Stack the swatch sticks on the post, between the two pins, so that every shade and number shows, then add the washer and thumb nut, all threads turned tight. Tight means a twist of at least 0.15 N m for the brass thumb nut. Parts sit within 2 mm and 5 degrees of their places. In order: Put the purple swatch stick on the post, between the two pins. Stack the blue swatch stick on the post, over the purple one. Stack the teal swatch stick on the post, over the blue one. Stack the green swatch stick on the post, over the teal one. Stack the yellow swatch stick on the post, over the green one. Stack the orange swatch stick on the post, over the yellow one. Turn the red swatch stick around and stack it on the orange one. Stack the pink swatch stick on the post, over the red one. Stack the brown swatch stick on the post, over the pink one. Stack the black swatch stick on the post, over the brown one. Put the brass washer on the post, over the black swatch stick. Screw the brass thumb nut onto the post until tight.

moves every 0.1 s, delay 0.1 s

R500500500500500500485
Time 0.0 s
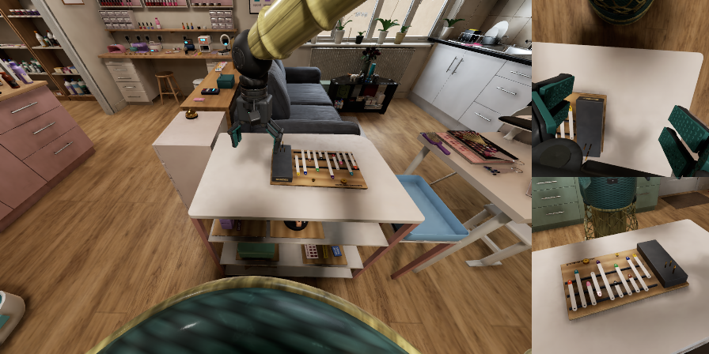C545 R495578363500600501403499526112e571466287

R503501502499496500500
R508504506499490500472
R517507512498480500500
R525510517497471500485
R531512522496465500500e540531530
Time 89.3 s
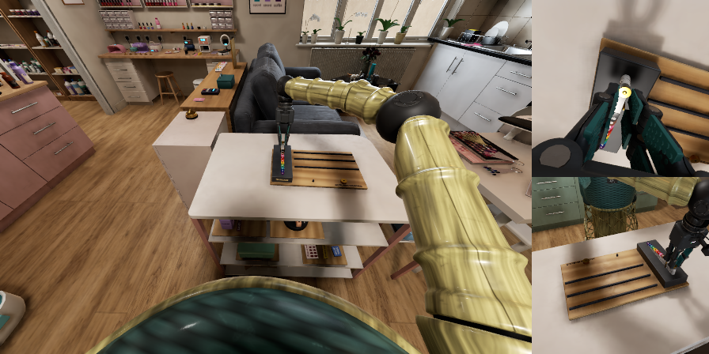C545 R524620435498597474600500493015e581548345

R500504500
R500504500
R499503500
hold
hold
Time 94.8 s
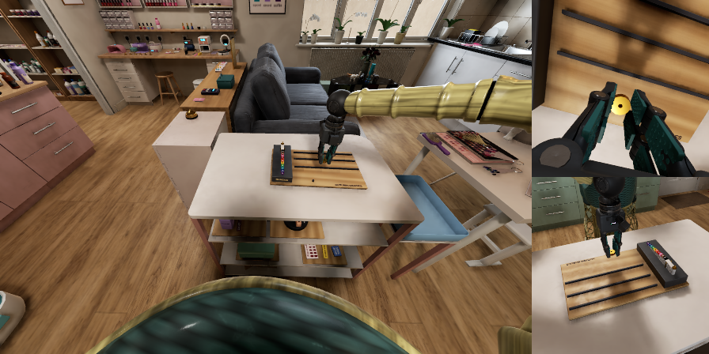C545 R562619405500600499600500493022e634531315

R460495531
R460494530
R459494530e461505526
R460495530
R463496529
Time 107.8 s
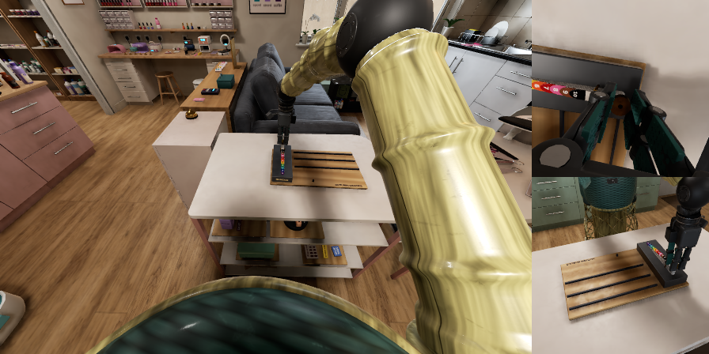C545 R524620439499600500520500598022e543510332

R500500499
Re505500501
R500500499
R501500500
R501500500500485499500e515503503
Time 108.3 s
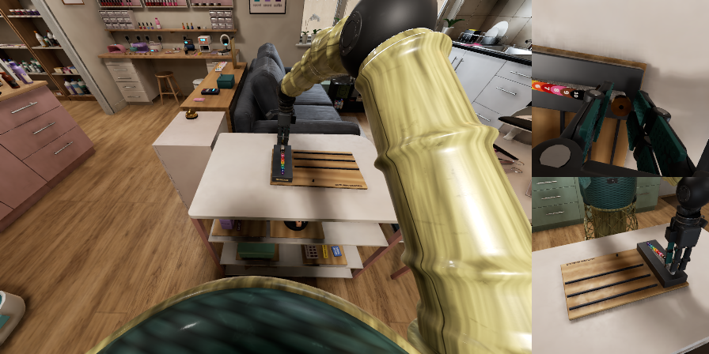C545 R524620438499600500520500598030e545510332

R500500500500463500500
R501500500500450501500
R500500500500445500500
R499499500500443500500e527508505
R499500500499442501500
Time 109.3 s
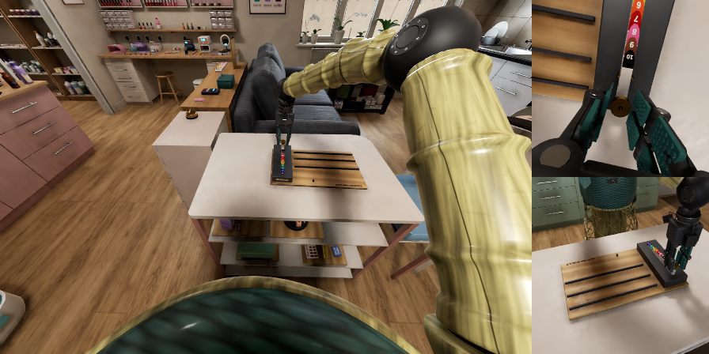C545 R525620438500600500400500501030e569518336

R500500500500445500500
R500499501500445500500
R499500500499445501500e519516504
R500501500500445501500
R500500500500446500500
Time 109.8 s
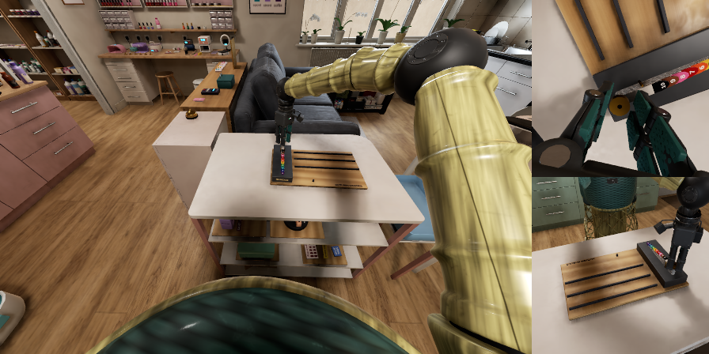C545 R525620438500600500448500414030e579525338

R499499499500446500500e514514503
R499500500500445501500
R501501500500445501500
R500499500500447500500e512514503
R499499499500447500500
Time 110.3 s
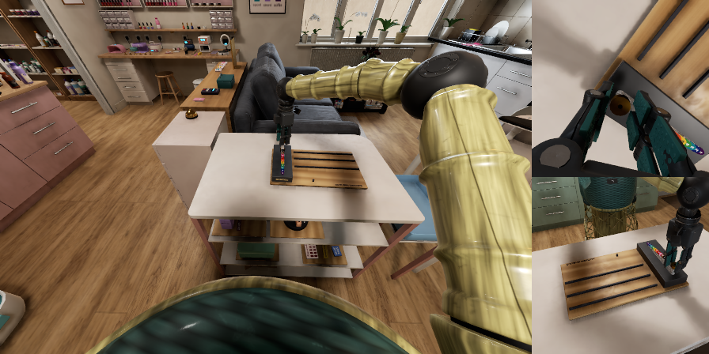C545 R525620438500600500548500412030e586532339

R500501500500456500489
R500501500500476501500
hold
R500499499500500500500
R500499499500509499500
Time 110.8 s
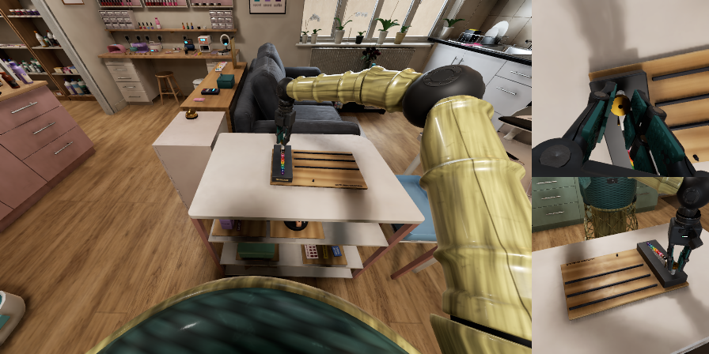C545 R525620438500600500585500447022e588535340

R500499499500529499500
R500499499500546500500
R500499499500553500500
R500499499499555499500
R500499499499555499500
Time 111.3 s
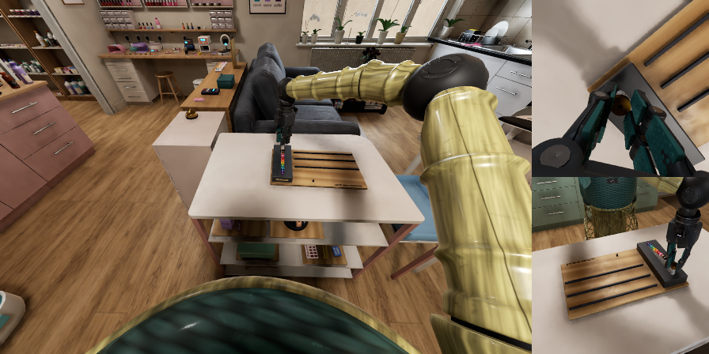C545 R525620438499600500532501405022e582528339

R500499499500556499500e485486497
R500499499500555499500
R500499499500555499500
R500499499499555499500
R500499499499555499500e482488497
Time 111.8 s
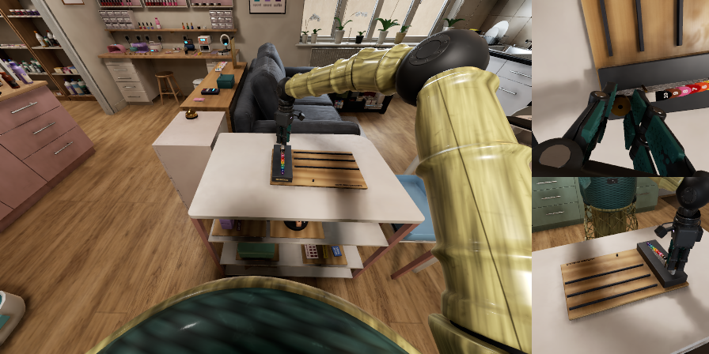C545 R525620438500600500434500425022e573521337

R500499499500556499500
R500500499500557499500
R500500499500557499500
R500500499500558499500e477490495
R500500499499558499500
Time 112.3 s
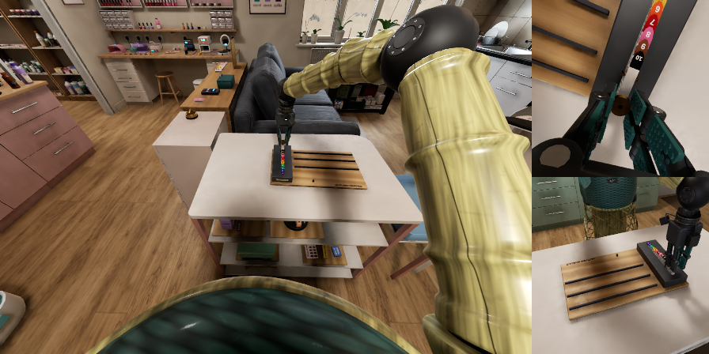C545 R525620438500600501402499522022e562514335

R500500499499557499500
R500500499500557499500
R500500499500557499500
R501500499500558499500e472495496
R501500499499557498500
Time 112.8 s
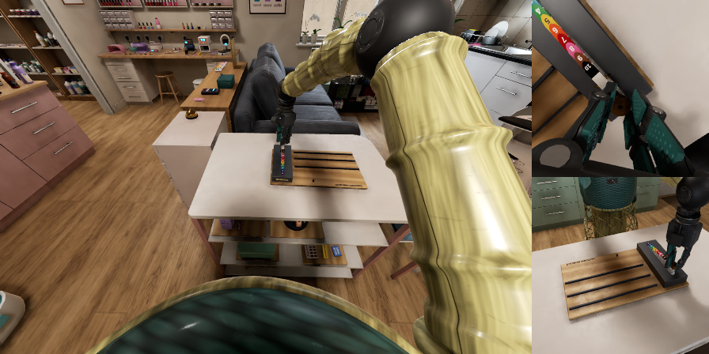C545 R524620438499600500474499596022e547510332

R501499499499540499500
R501499499500517499500
hold
hold
R500500500500500500500
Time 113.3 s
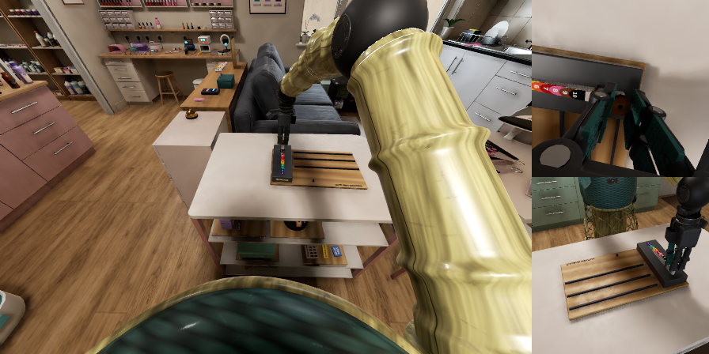C545 R524620438500600500521500598022e541510331

hold
hold
hold
R500500500500500500509
R500500499500499500500
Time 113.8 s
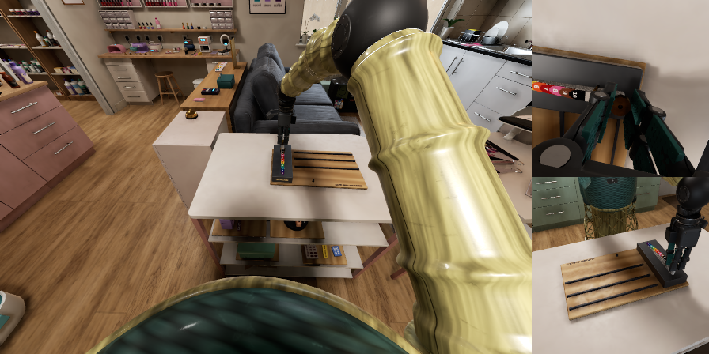C545 R524620439499600500521500598026e542510332

Re506500501
hold
R501500500500496499500e507501501
R500500500500478500500e518502503
R500500500500459501500
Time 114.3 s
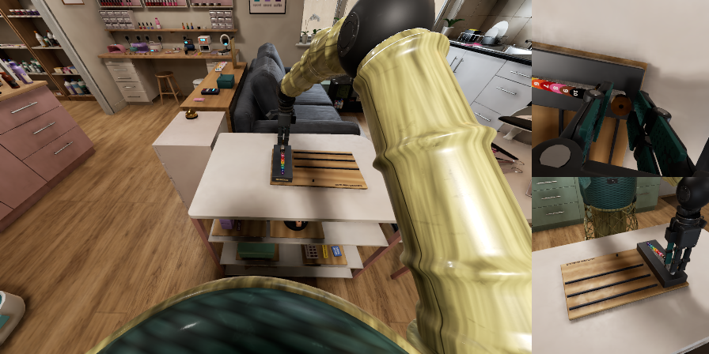C545 R525620438500600500506500600031e547511332

R501500500500448500500
R500500499500444500500e528506505
R499499499500443501500
R500499500499443501500
R499500500500443500500
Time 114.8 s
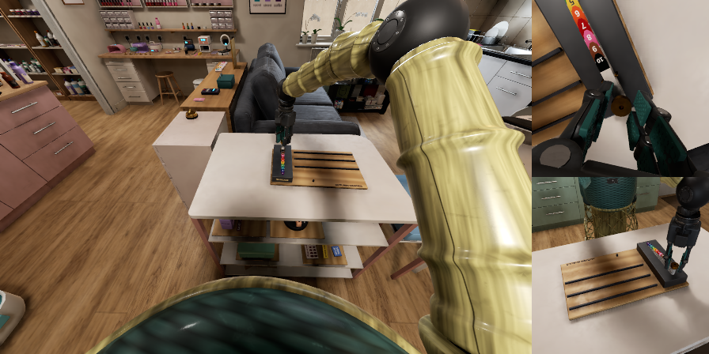C545 R524620438500600500417500555031e560514335

R499500500500444500500
R500500499500448501500
R501500501500453501500
R500500500500454500500
R499500500500450500500
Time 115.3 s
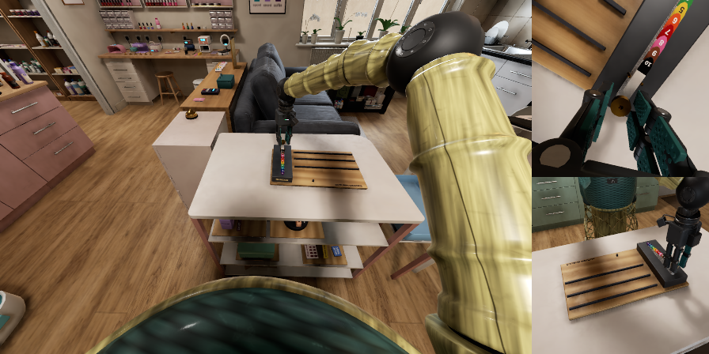C545 R525620438500600500407500463031e570519336

R499499500500447501500
R500500500500446501500e520515504
R500500500500446500500
R500500500500446500500
R500500499500446500500e515515504
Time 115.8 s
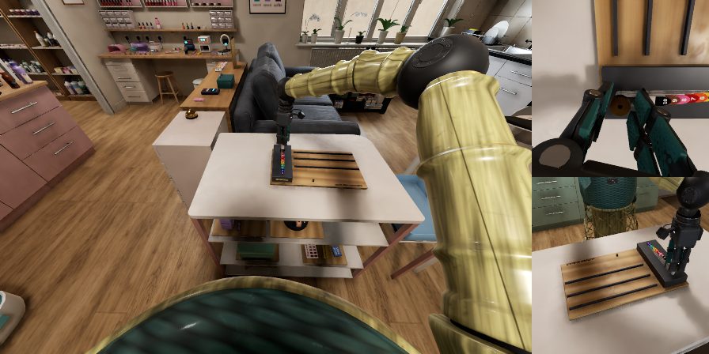C545 R524620438500600500483500401031e579526338

R500500500500446500500
R500500500500445501500
R499499500500446501500e513514503
R500500499500447500488
R500501500500462500500
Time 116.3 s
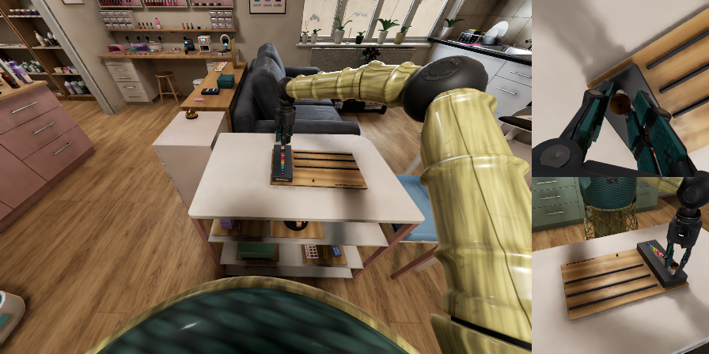C545 R524620438500600500575500434030e587533339

R500500500500483500500
hold
hold
R499500499499515500500e491490498
R500500499500537500500
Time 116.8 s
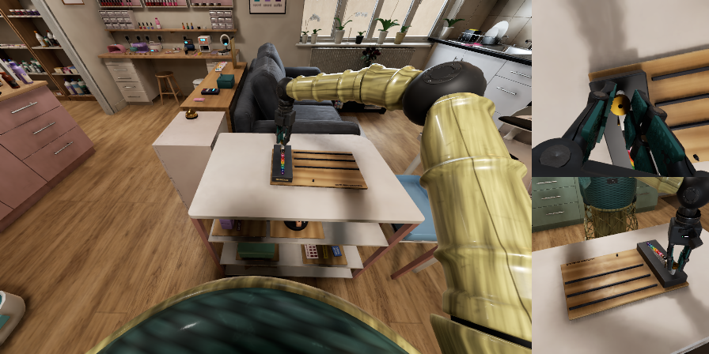C545 R524620438500600500580500439023e586532339

R500500499500550499500
R500500499500554499500
R500500499499555499500
R500500499499555499500
R500500499500550499500e485488497
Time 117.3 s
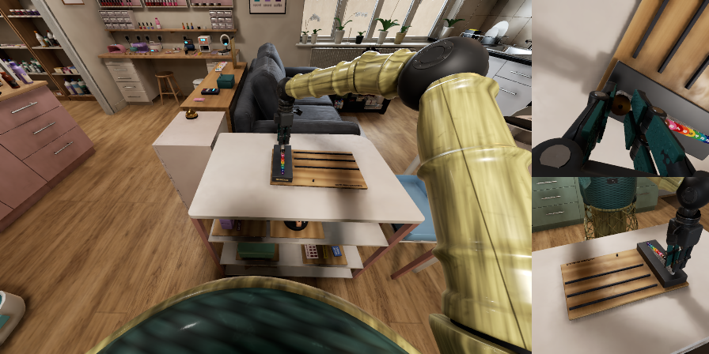C545 R525620438500600500493500400023e577524338

R500500499500536499500
R500500499500524500500
R500500499500520500500
R500500499500519499500
R500500499499519499500
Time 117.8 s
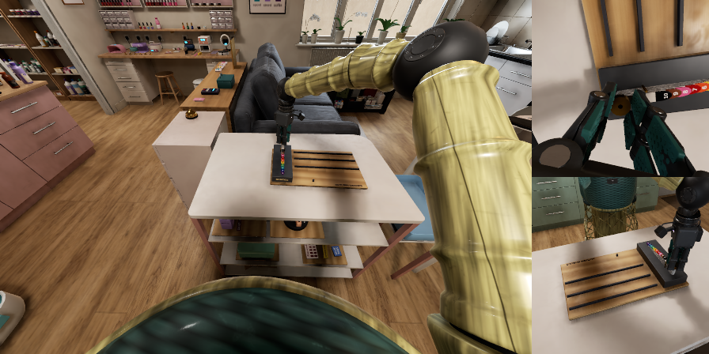C545 R525620438500600501445500416022e573520336

R500500499499521499500
R500500499500530500500
R500500499500540500500e489493498
R500500499500547499500e489494498
R500500499499552499500
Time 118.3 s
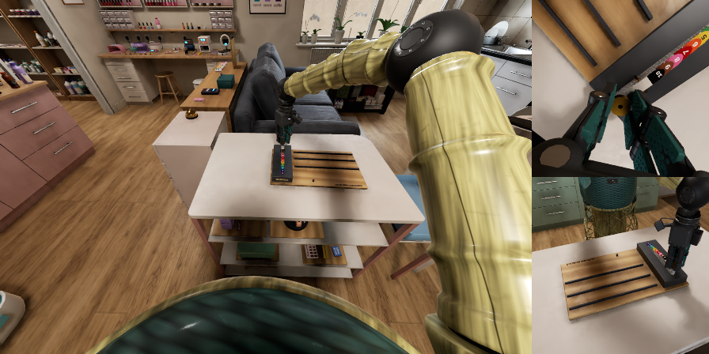C545 R525620438500600500406500465022e567517336

R500500499499556499500
R500500499500557499500e475490496
R500500499500549499500
R500500499500533499500
R500500499499523499500
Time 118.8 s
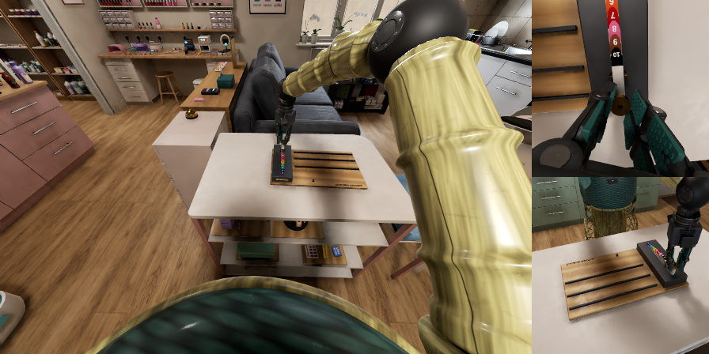C545 R524620438499600501415499552022e556512334

R500500499499520499500
R500500499500519499500
R500500499500519499500
R500500499500527500500e490498499
R501500499499543500500
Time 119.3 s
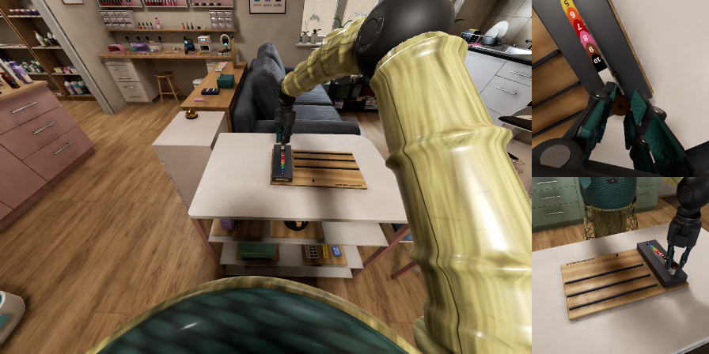C545 R524620438500600500443499582022e550511333

R501500499499551499500
R500500499500548498500e478498497
R500500499500543499500
R501500499500527500500
R501500499500510499500
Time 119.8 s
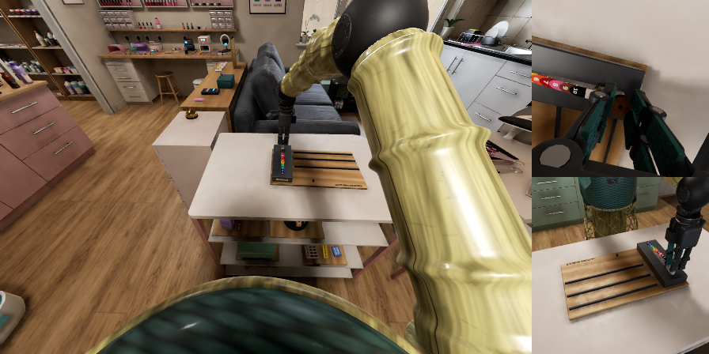C545 R524620438499600500519500598022e541510331

Re501500500
hold
hold
R500500500500500500500
hold
hold
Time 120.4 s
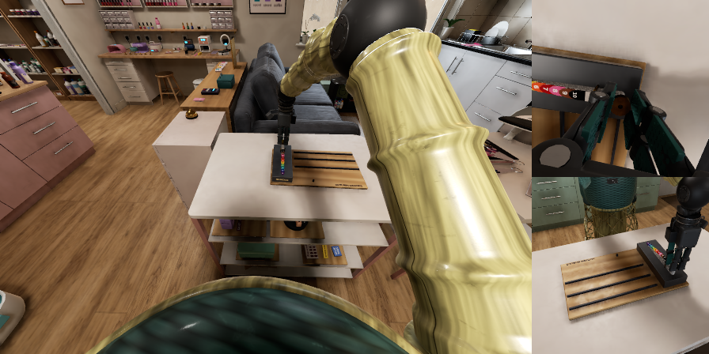C545 R524620438500600501521499598022e541510331

hold
R500500500500500500510
R500500499500499500508
R500500499e507500501
hold
R501500500499499500500
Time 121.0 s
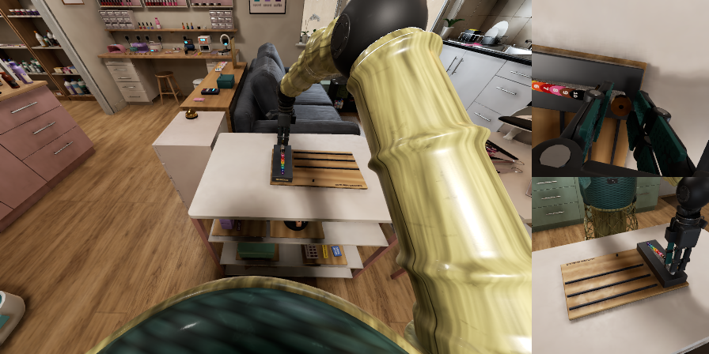C545 R525620438500600500521500598030e543510332

R500500500499484500500e515502503
R499500500500463500500
R501500500500450501500
R500500499500445501500e529506505
R499500500500443501500
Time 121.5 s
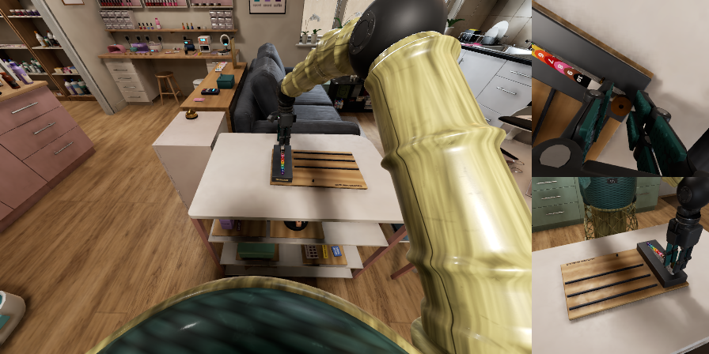C545 R525620438500600500464500593030e554512333

R500500500500443501500
R500500500500443501500e526510505
R499499500500443500500
R500500500500446500500
R500500500500451501500
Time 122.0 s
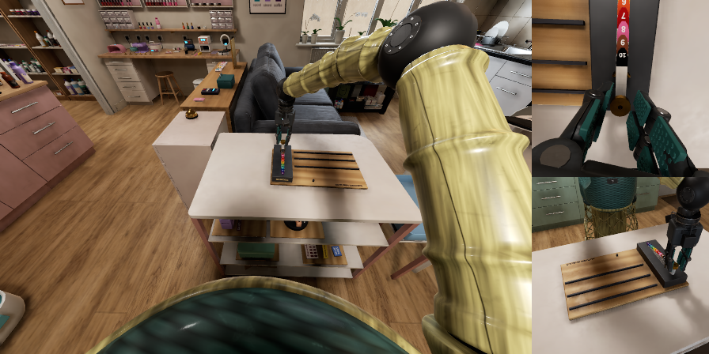C545 R524620438500600500401500512030e566517336

R500500500500454501500
R500500499500452500500
R499500500500448500500
R499499500500447501500
R500500500500446501500e518514504
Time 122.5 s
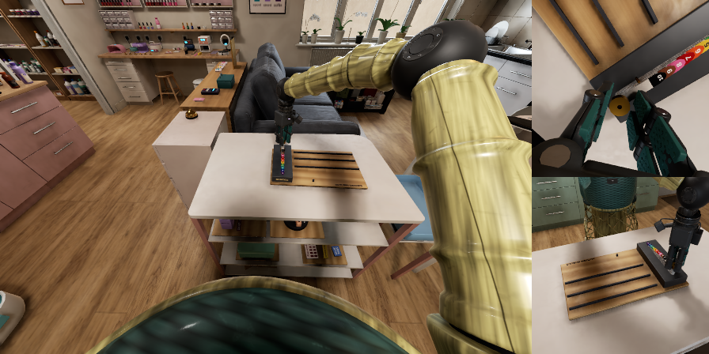C545 R525620438500600500432500427030e576522337

R500500500500445500500
R499500500500445500500e515515504
R499499500500446501500
R501500499500446501500
R500500500500446500500e512515503
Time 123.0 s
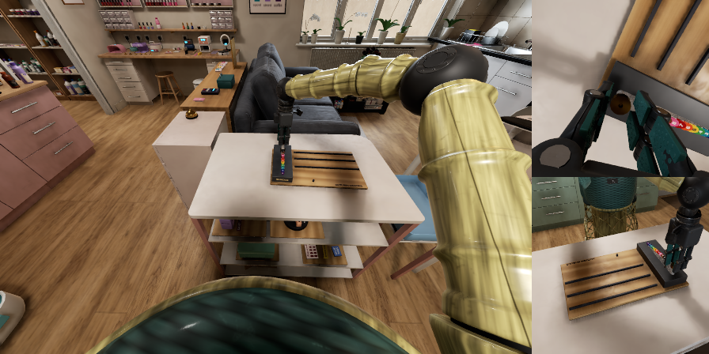C545 R524620438500600500528500404030e584530339

R499500500500447500500
R499501500500456500489
R500500500500476500500
hold
hold
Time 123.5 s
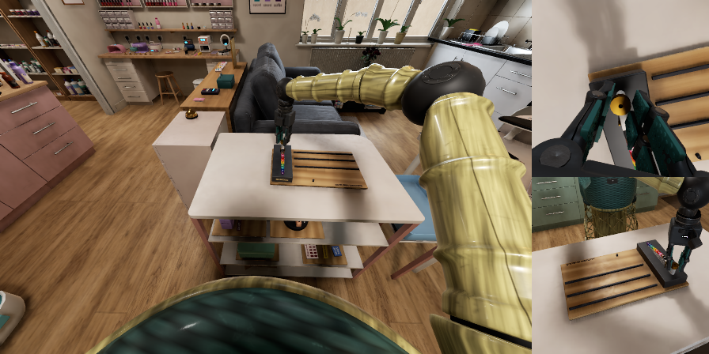C545 R525620438500600500584500446022e587534340

R499500499500509500500e495493499
R500500499500530500500e487483497
R500500499500547500500
R500499499500554499500
R500499499500555499500
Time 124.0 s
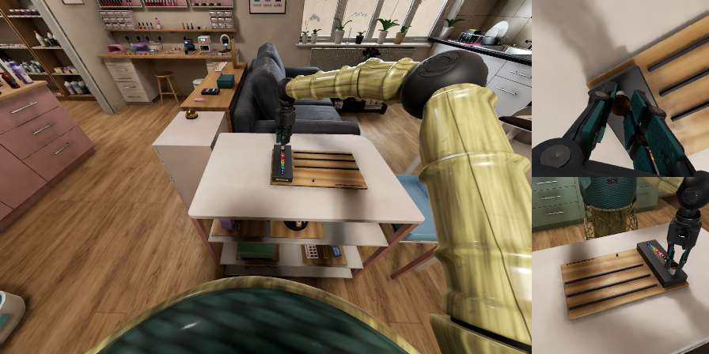C545 R525620438499600500548501413022e581527338

R500499499500555499500e484486497
R500499499500556499500
R500499499499555499500
R500500499499554499500
R500500499500552499500e483489497
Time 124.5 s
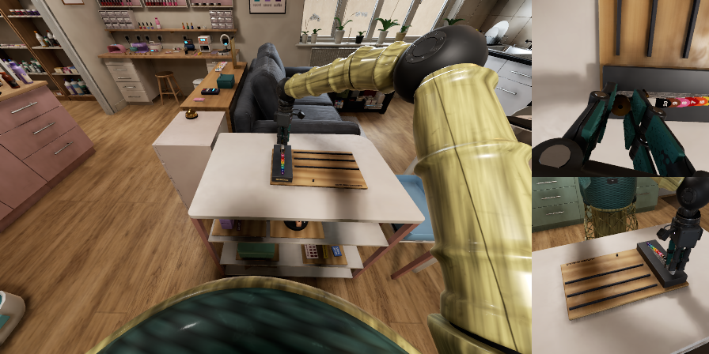C545 R525620438500600500450500414022e571520337

R500500499500547499500
R500499499500547499500e488493497
R500500499500552499500
R500500499500556500500
R500500499500557499500
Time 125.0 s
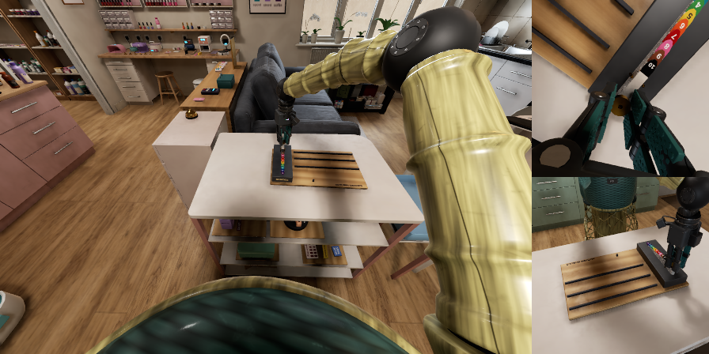C545 R524620438500600500400500491022e563515335

R500500499499558499500e475491495
R500500499499557499500
R500500499500551499500
R500500499500537499500
R500500499500525499500
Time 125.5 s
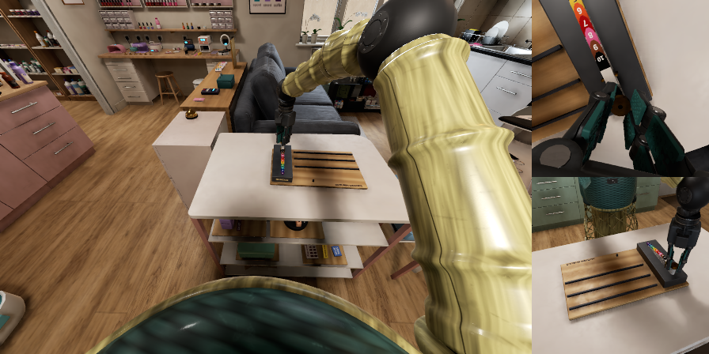C545 R525620438499600500439499580022e550511333

R501499499500520499500
R501499499500518499500e493499499
R501500499499518499500
R501500499499523500500
R500500499500533500500
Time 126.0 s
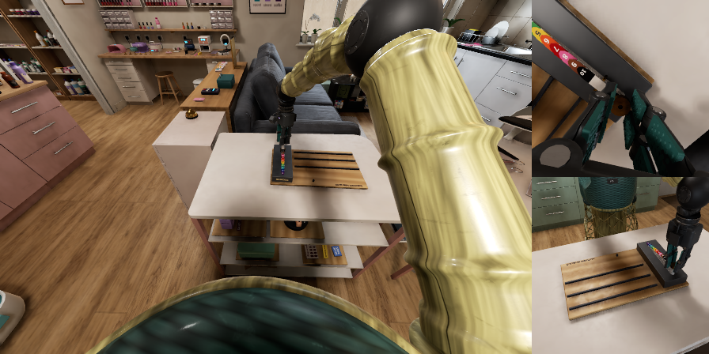C545 R524620438500600500474500597022e545511332

R500500499500540499500e489499498
R500499499500530499500e498500500
R501499499500513499500
hold
hold
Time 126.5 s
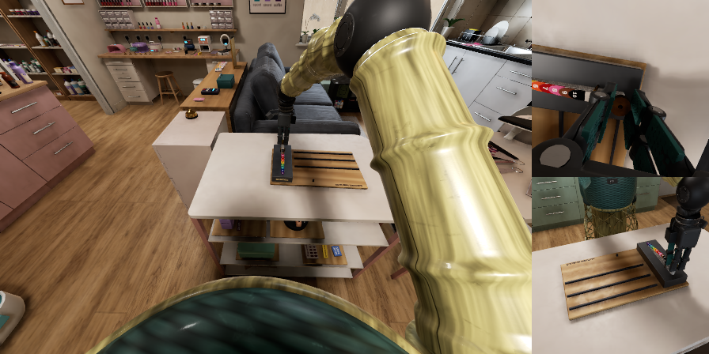C545 R524620438500600501521499598022e542510331

R500499500500500500500
hold
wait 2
R500500499500500500509
R500500499500499500500
Re507501502
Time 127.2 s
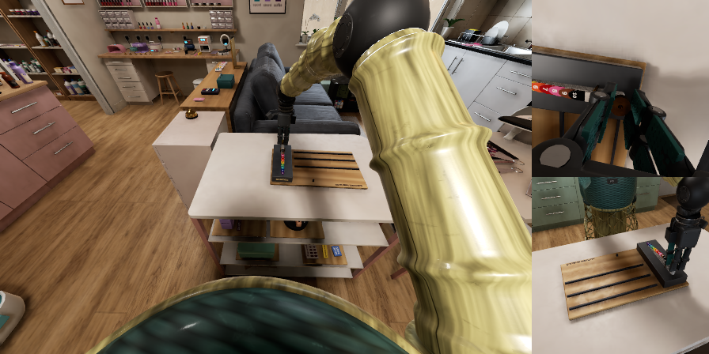C545 R524620438500600500521500598030e542510331

hold
R501500500499497500500
R500500500500478500500e518503504
R500500500500458501500
R501500499500449501500
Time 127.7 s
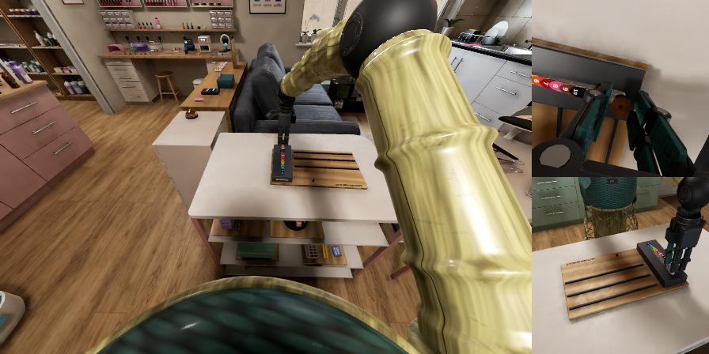C545 R525620438500600500497500600031e551511333

R500500500500445500500e527506504
R499499500500443500500
R500500500499443501500
R500500500500443501500
R499500500500444501500e525511504
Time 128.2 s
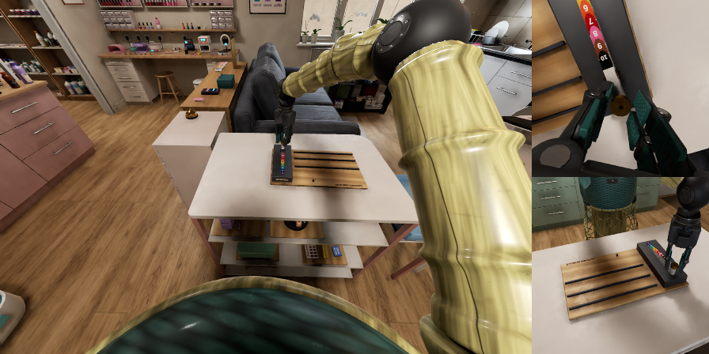C545 R525620438500600500412500547031e564515335

R499500499500449500500
R500500500500454500500
R500500500500454501500
R499499500500450501500
R500500500500446500500
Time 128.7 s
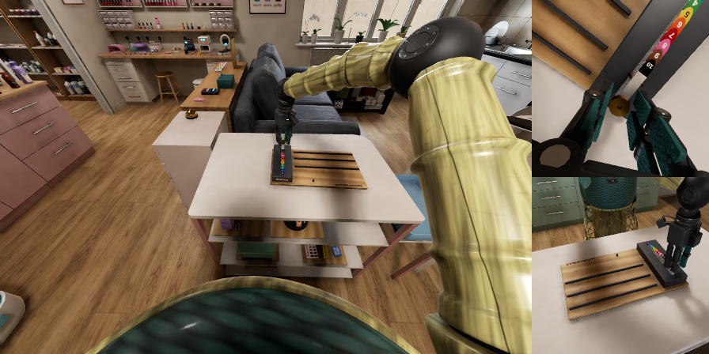C545 R525620438500600500410500456031e574521337

R499500499500445500500
R500499500500446501500
R500500500500446501500e516515504
R500501500500446500500
R500500500500446500500e513514503
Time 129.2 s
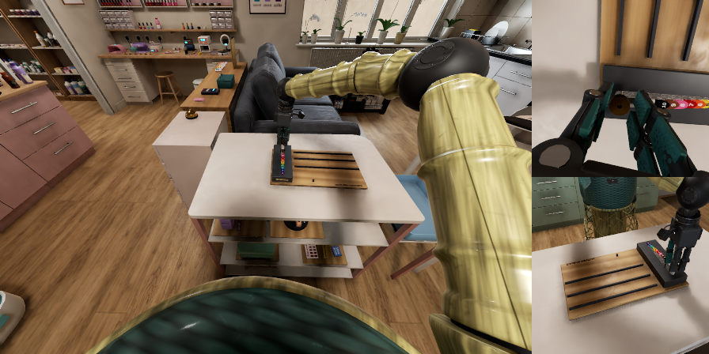C545 R525620438500600500492500400031e582528338

R499499500500446500500
R500499500500447501500e513515503
R500500500500448501486
R500501500500464500500
R500500499500486500500
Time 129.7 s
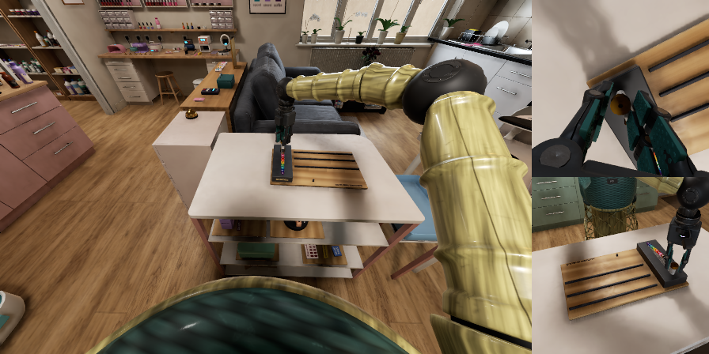C545 R525620438500600500578500438023e587534340

hold
hold
hold
R499500500500522499500
R499500500500544499500
